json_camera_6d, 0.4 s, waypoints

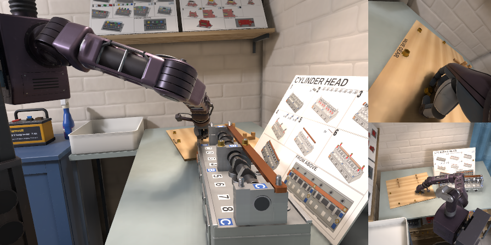R 61 89 949, 5 98 21, 13 -21 97, 14, tips 14 21 90, 14 58 92, 5 36 62, -8 34 55, -18 33 50. Base. Camera 294, -5 -98 -21
{"arm": {"position": [0.061, 0.089, 0.949], "rotation": [-0.991, 0.019, 0.134, 0.127, -0.214, 0.969], "gripper": 0.014, "thumb": [0.014, 0.021, 0.090], "index": [0.014, 0.058, 0.092], "middle": [0.005, 0.036, 0.062], "ring": [-0.008, 0.034, 0.055], "little": [-0.018, 0.033, 0.050]}, "base": [0.000, 0.000, 0.000]}

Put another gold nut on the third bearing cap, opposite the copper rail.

{"arm": {"position": [0.061, 0.089, 0.949], "rotation": [-0.991, 0.020, 0.134, 0.127, -0.215, 0.968], "gripper": 0.006, "thumb": [0.015, 0.026, 0.090], "index": [0.015, 0.053, 0.092], "middle": [0.005, 0.037, 0.062], "ring": [-0.008, 0.034, 0.055], "little": [-0.018, 0.033, 0.050]}, "base": [0.000, 0.000, 0.000]}
